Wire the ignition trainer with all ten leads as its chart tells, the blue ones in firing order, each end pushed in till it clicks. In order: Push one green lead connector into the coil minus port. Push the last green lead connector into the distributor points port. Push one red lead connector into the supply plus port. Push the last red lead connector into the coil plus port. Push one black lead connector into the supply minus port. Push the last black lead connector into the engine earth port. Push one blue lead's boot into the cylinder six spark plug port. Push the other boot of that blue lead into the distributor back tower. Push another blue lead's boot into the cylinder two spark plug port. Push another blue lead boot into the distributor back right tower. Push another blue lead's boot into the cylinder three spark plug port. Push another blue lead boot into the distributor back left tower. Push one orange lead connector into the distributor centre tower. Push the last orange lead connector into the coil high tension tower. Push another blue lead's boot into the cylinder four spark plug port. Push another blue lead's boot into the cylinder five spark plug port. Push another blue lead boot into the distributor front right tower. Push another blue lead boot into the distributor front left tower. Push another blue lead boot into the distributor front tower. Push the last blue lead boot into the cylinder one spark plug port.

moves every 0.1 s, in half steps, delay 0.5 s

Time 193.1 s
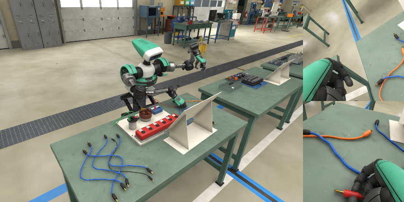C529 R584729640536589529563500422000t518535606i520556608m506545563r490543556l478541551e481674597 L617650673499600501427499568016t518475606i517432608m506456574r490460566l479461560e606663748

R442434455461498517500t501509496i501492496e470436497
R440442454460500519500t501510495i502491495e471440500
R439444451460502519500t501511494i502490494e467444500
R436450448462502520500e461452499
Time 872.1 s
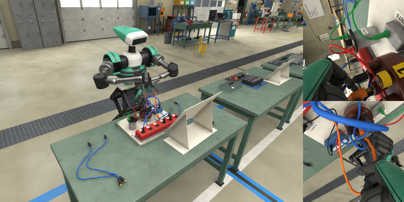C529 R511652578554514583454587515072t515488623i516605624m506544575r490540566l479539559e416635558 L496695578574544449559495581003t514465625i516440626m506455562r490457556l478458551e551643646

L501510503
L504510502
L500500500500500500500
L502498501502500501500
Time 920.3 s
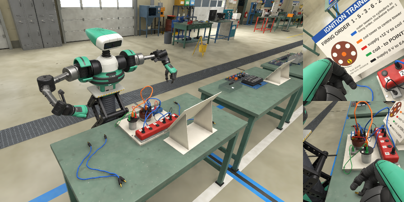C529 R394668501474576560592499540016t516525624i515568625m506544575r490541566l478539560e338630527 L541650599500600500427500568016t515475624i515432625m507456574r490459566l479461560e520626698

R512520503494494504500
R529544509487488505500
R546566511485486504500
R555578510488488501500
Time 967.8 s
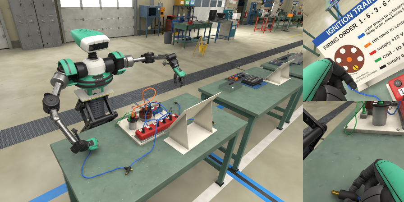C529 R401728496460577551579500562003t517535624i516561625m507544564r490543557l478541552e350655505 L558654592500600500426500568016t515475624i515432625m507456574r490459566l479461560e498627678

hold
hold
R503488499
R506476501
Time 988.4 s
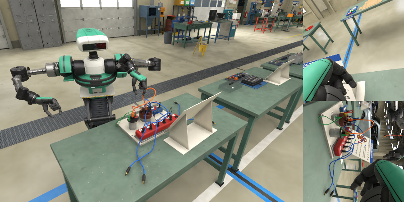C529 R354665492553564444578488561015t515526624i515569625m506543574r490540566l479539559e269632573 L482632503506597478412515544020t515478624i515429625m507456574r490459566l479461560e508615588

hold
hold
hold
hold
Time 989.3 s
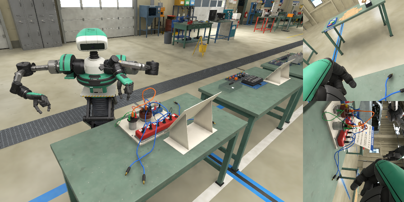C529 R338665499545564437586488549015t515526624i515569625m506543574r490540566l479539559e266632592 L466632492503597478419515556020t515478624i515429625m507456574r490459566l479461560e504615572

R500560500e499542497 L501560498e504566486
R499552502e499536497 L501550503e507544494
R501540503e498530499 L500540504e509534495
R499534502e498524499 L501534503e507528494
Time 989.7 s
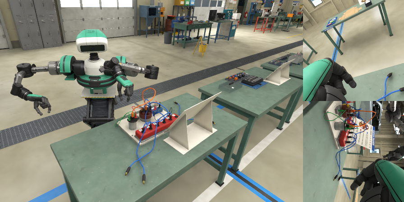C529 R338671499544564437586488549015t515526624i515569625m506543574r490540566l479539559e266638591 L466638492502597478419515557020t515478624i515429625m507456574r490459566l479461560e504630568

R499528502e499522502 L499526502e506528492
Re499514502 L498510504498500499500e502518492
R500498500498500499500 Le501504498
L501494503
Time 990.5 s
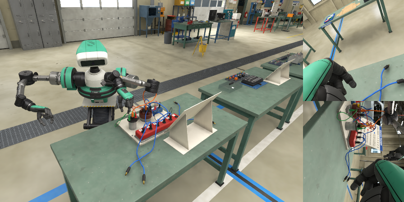C529 R338687499544564437586489549015t515526624i515569625m506543574r490540566l479539559e265649591 L466654491503597477419515556020t515478624i515429625m507456574r490459566l479461560e506646565

Le507472514
L499498502e505458518
Re500502500 Le503454521
Le501450522
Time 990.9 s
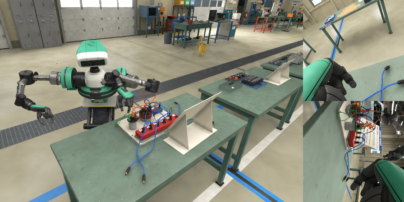C529 R338687499544564437586489549015t515526624i515569625m506543574r490540566l479539559e265649591 L466654492503597477419515556020t515478624i515429625m507456574r490459566l479461560e506646565

Le499454522
L498498499e497454521
L497500501e495456520
Le492454521
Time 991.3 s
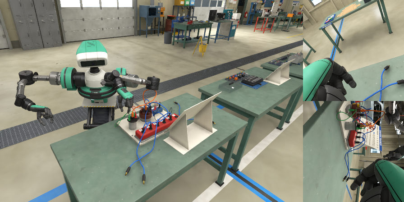C529 R338687499545564437586489549015t515526624i515569625m506543574r490540566l479539559e265649591 L466654492503597477419515556020t515478624i515429625m507456574r490459566l479461560e507638569

L499500502501502498500e490454522
Le487452523
L498500499e483452521
Le487468514
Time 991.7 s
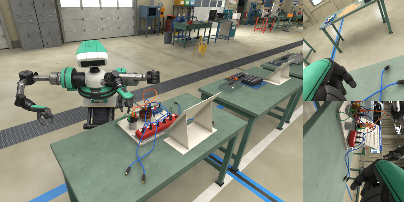C529 R338687499545564437586488549015t515526624i515569625m506543574r490540566l479539559e265649591 L466654492502597477419515556020t515478624i515429625m507456574r490459566l479461560e507628573

hold
L502500501
hold
hold
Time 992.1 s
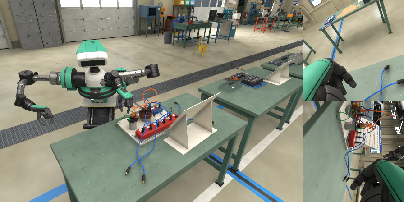C529 R338687499545564437586488549015t515526624i515569625m506543574r490540566l479539559e265649591 L466654492503597478419515557020t515478624i515429625m507456574r490459566l479461560e504618578

L501518485
L505540465
L508562446
L509574434499498502500e482516458
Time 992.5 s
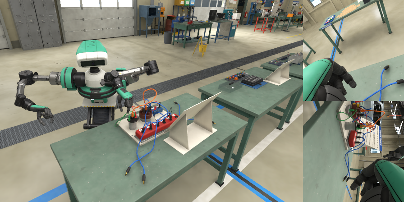C529 R338687499545564437586488549015t515526624i515569625m506543574r490540566l479539559e265649591 L466654492503597477419515557020t515478624i515429625m507456574r490459566l479461560e503616579

L511582430e479518455
L513582431e478524452
L512584433e476528451
L511586434e475534450
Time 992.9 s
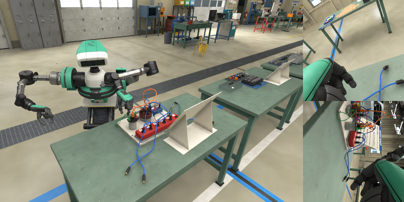C529 R338687499545564437586489549015t515526624i515569625m506543574r490540566l479539559e265649591 L467660487503597478419515557021t515478624i515429625m507456574r490459566l479461560e502619574

L511586434e477550450
L513588435499498502500e478558452
L515592441
L513590444
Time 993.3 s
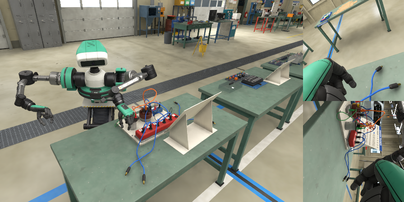C529 R338687499544564437586489549015t515526624i515569625m506543574r490540566l479539559e265649591 L470677472503598478418515556021t515478624i515429625m507456574r490459566l479461560e497623564

L512582455497500501500
L512570466
L510552478e482526483
L506536487
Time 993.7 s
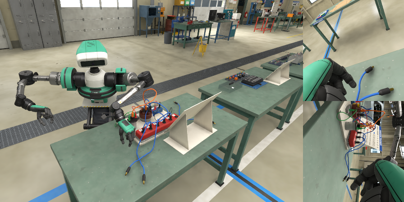C529 R338687499544564437586489549015t515526624i515569625m506543574r490540566l479539559e265649591 L473696458503598479418514556021t515478624i515429625m507456574r490459566l479461560e492634554

L503518495
hold
hold
hold
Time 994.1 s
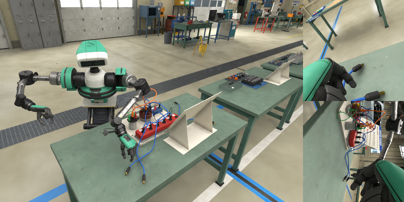C529 R338687499544564437586489549015t515526624i515569625m506543574r490540566l479539559e265649591 L476712449502598478418514556021t515478624i515429625m507456574r490459566l479461560e487643548

hold
hold
L498498499
hold
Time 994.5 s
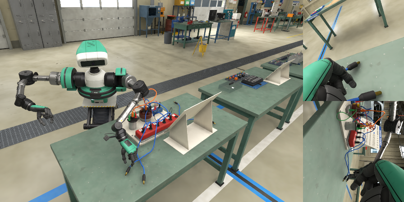C529 R338687499545564437586488549015t515526624i515569625m506543574r490540566l479539559e265649591 L476716448502597478418515556021t515478624i515429625m507456574r490459566l479461560e486644547

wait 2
L500502500
L500506500
L501510498
L501512498
L501510498498498499500
L502510496
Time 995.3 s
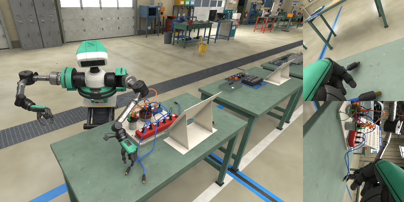C529 R338687499545564437586488549015t515526624i515569625m506543574r490540566l479539559e265649591 L476716448502597478418515556021t515478624i515429625m507456574r490459566l479461560e486644547

L502510496
L501510498
L501510498
L501512498
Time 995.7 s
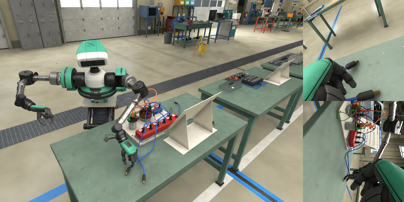C529 R338687499545564437586488549015t515526624i515569625m506543574r490540566l479539559e265649591 L476718447503597477418515555021t515478624i515429625m507456574r490459566l479461560e485646546

L501512498
L499510497
L499510497
L501510498
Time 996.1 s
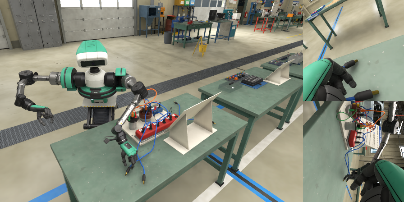C529 R338687499545564437586488549015t515526624i515569625m506543574r490540566l479539559e265649591 L476721447503597477418516555021t515478624i515429625m507456574r490459566l479461560e484647546

L501508498
hold
hold
L499496502
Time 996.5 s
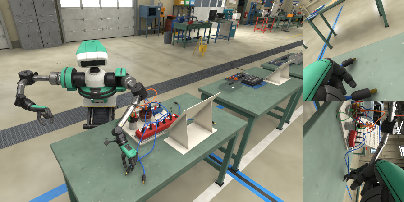C529 R338687499545564437586488549015t515526624i515569625m506543574r490540566l479539559e265649591 L476723446503597477418516555021t515478624i515429625m507456574r490459566l479461560e483649545

L497496501t500498500i500502500
L497496501501500503500t500496500i500504500
Li500504500
L502498501500500500500t500496500i500504500
Li500505500
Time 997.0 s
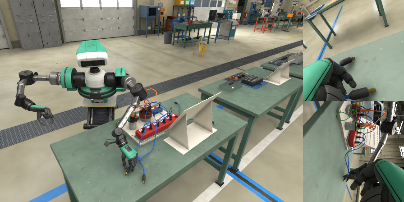C529 R338687499545564437586488549015t515526624i515569625m506543574r490540566l479539559e265649591 L476724446503597477418516555021t515478624i515429625m507456574r490459566l479461560e483650545

L500500500t500497500
Lt500497500i500505500
Li500505500
Lt499497500i500505500
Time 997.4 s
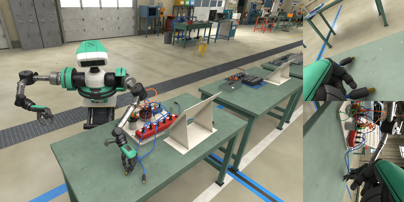C529 R338687499545564437586488549015t515526624i515569625m506543574r490540566l479539559e265649591 L476724446502597477418514555015t515474624i516432625m507456574r490459566l479461560e483649545

Lt499497500i500505500
Lt500497500i501505500
Lt501497499i501505498
Lt501489497i502513495m500500497r500500497l500500498
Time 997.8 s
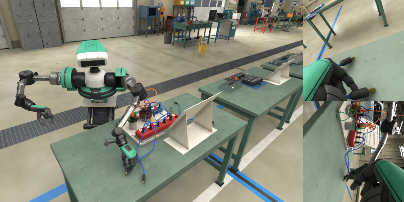C529 R338687499545564437586488549015t515526624i515569625m506543574r490540566l479539559e265649591 L476724446502597477418515555009t516471624i516437625m507456574r490459566l479461560e483650545

Lt502481493i503519491l501500497
Lt502479493m500500497
Lt502479493i504519492m500500497r500500497l501499497
Lm500500497
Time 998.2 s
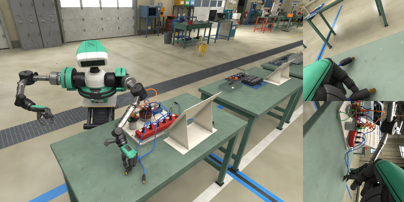C529 R338687499545564437586488549015t515526624i515569625m506543574r490540566l479539559e265649591 L476724446502597477418515555006t515470624i516441626m507456574r490459566l479461560e483650545

Lm500500497r500500497l500500498
Lt503481493i497520491m500500497r499500497l500500498
hold
Lt507483494m500500497r500499497l500499498
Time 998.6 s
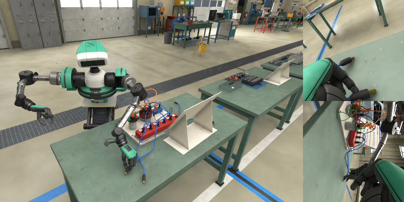C529 R338687499545564437586488549015t515526624i515569625m506543574r490540566l479539559e265649591 L476724446502597477418515555004t515468624i516443625m507456571r490460563l479461557e483650545

Lt510486495m500500497l500499498
Lt511487496i490516492r500499498
Lt512487496i490515493m500499498r500499498l500499499
Ll500499499
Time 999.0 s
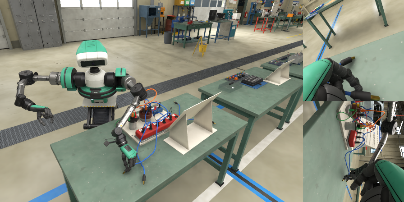C529 R338687499545564437586488549015t515526624i515569625m506543574r490540566l479539559e265649591 L476724446502597477418515555000t512465623i529446625m507456567r490460560l479460554e483650545

Lt510486496i493516493r499499499
Lt506485495i499515494r499499499
Lt501485495i500513495
hold
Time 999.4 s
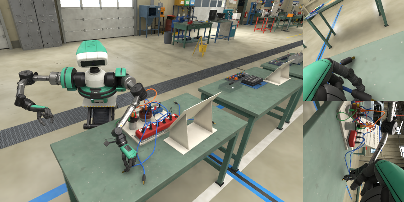C529 R338687499545564437586488549015t515526624i515569625m506543574r490540566l479539559e265649591 L476724446502597477418515555000t513466623i529446625m507456564r490459557l478459552e483650545

Lt498486496i501513495
hold
L500498500
L500484500
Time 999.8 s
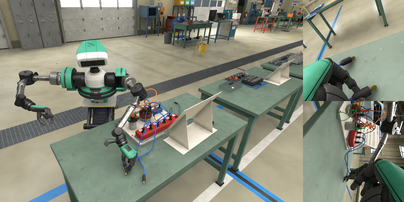C529 R338687499545564437586488549015t515526624i515569625m506543574r490540566l479539559e265649591 L476724446502597477418515555004t522468624i518443625m507455563r490458556l478458551e483650545

L500468500t499486495i502513495
L500462500e503478504
L501468503t498486496e503478504
L502480501t499487496
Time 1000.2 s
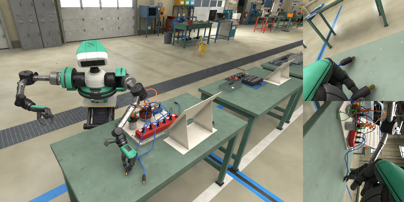C529 R338687499545564437586488549015t515526624i515569625m506543574r490540566l479539559e265649591 L476724446502597477418515555004t521468624i516443625m507455563r490457556l478458551e483650545

L502494501
hold
hold
L495478511502504496500
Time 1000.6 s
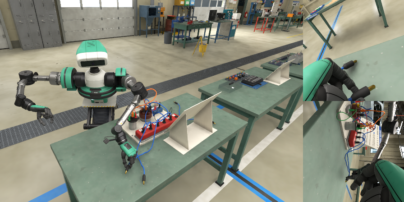C529 R338687499545564437586488549015t515526624i515569625m506543574r490540566l479539559e265649591 L476718446502597477418515555004t520467624i516442625m507455563r490457556l478458551e484646546

L489456524504510491500
L482440534510518483500t499487496
L476436542516526475500
L470436545519530469500e514468518
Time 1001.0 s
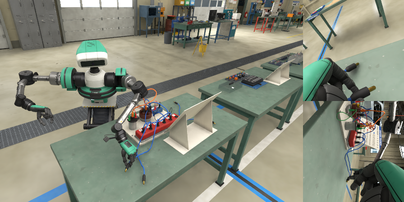C529 R338687499545564437586488549015t515526624i515569625m506543574r490540566l479539559e265649591 L476716446502597477418515555004t519467624i516442625m507455563r490457556l478458551e484645546

L467442546520532467500e510468516
L467448546520534467500
L464452549520534467500
L460452552520532467500
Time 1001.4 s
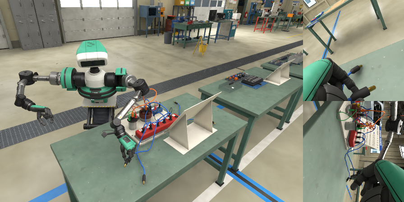C529 R338687499545564437586488549015t515526624i515569625m506543574r490540566l479539559e265649591 L474707451509598482425519563004t518467624i516442625m507455563r490457556l478458551e488638550

L459456554520532467500
L457458555519532469500e490460513
L454460556519530469500t499487496i503515494e485456513
L451462561519530469500
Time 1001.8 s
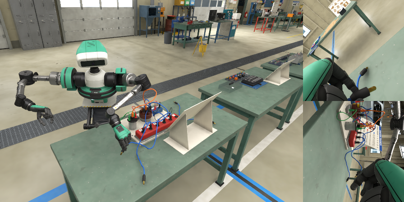C529 R338687499545564437586488549015t515526624i515569625m506543574r490540566l479539559e265649591 L467695462529595491447524582004t517467624i516442625m507455563r490457556l478458551e489630553

L448464564519530469500
L444466567518528471500
L441466569517528473500e472462509
L435468571516526475500e465460508
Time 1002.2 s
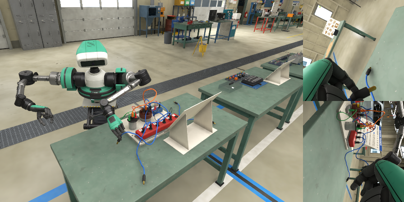C529 R338687499545564437586488549015t515526624i515569625m506543574r490540566l479539559e265649591 L459685473549587494474521594004t517467624i516442625m507455563r490457556l478458551e487622556

L432472574516522476500e461464504
L437478568510516483500e461472499
L446484559507510490500e459470503
L460488543504504495500e464474505
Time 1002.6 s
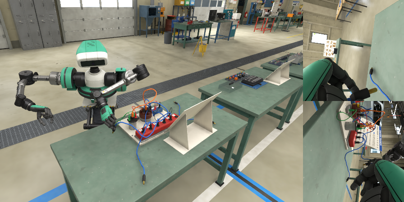C529 R338687499545564437586488549015t515526624i515569625m506543574r490540566l479539559e265649591 L450678485564576493496513599004t516468624i517442625m507455563r490457556l478458551e485617558

L473492529e475486501
L485496513
L494500504
hold
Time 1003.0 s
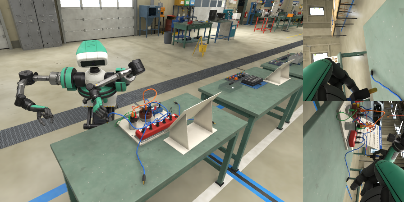C529 R338687499545564437586488549015t515526624i515569625m506543574r490540566l479539559e265649591 L435672501575565488515502599004t516468624i517442625m507455563r490457556l478458551e475607559

hold
hold
hold
hold
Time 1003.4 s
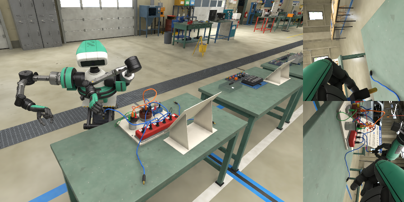C529 R338687499545564437586488549015t515526624i515569625m506543574r490540566l479539559e265649591 L430670506576564488516500599004t516468624i517442625m507455563r490457556l478458551e472605559

hold
B499500499
B496503499
Lt502486496i501514495 B489508500
B481513500
B474518499
B468523498
B463527498
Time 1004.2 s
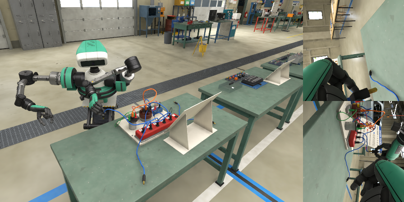C529 R338687500544564437586488549015t515526624i515569625m506543574r490540566l479539559e266649592 L429671507576564488516500599004t516468624i517442625m507455563r490457556l478458551e472605560

B458530498
B454533498
B450535498
B449536498
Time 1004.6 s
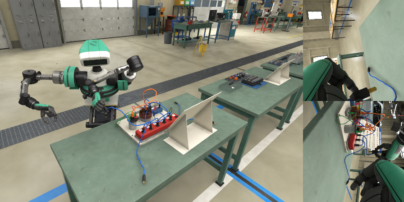C529 R342687507545564437586488549015t515526624i515569625m506543574r490540566l479539559e270649600 L434671514576564488516500599004t516468624i516442625m507455563r490457556l478458551e476605567

B448536498
B449536498
B451534499
B455532499
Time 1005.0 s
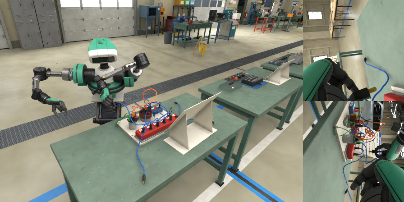C529 R354687529544564437587488549015t515526624i515569625m506543574r490540566l479539559e284649625 L446671535576564488516500599004t516468624i516442625m507455563r490457556l478458551e491605591

B458530498
L499500497 B463526498
B469522499
B476517499
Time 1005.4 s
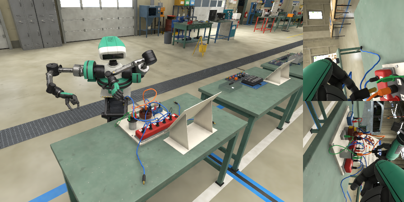C529 R368687552544564436587489548015t515526624i515569625m506543574r490540566l479539559e298649648 L459670558576564487517500599004t516468624i516442625m507455563r490457556l478458551e504605613

B483512499
B490507500
hold
hold
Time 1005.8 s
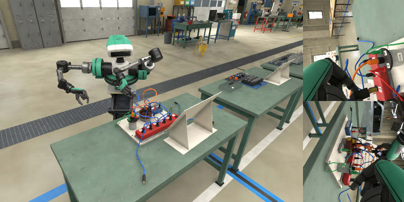C529 R379687571543564436587489548015t515526624i515569625m506543574r490540566l479539559e308649665 L470670576575564487517500598004t516468624i516442625m507455563r490457556l478458551e514605629

hold
hold
hold
L504508502
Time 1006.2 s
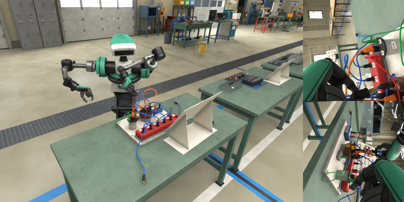C529 R382687577543564436587489548015t515526624i515569625m506543574r490540566l479539559e311649671 L474670583575564486518500598004t516468624i516442625m507455563r490457556l478458551e517605634

L505520498
L506526496501502498500
L506526496499502497500
L511532494499502497500
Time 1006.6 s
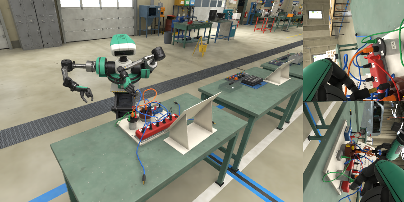C529 R382687577543564436587488548015t515526624i515569625m506543574r490540566l479539559e311649671 L474670582575564487518500598004t516468624i516442625m507455563r490457556l478458551e517605634

L515538492497502496500
L518540491498504495500
L518540491498504495500
L518534491500504496500e499508493
